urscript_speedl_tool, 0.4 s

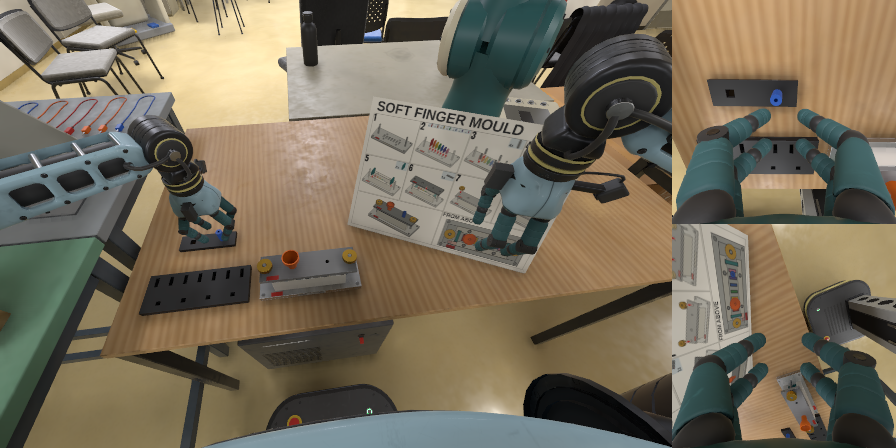R 246 329 235, 0 100 0, -25 0 -97, 36, tips 19 -26 131, 19 26 131, -19 26 131, -19 -26 131. L -263 457 332, 0 100 0, 99 0 13, 26, tips 19 21 131, 19 -21 131, -19 -21 131, -19 21 131. Base. Camera 535, 0 79 61, 100 0 0

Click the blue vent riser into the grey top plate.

speedl(in_tool([0.000, 0.000, 0.000, 0.00, 0.00, 0.00]), a=5) # right
rq_move(174) # right
set_thumb([0.000, 0.000, 0.000]) # right
set_index([0.000, 0.000, 0.000]) # right
set_middle([0.000, 0.000, 0.000]) # right
set_ring([0.000, 0.000, 0.000]) # right
speedl(in_tool([0.005, -0.012, 0.021, 0.00, 0.00, 0.00]), a=5) # left
rq_move(195) # left
set_thumb([0.000, 0.000, 0.000]) # left
set_index([0.000, 0.000, 0.000]) # left
set_middle([0.000, 0.000, 0.000]) # left
set_ring([0.000, 0.000, 0.000]) # left
set_base([0.000, 0.000, 0.000])
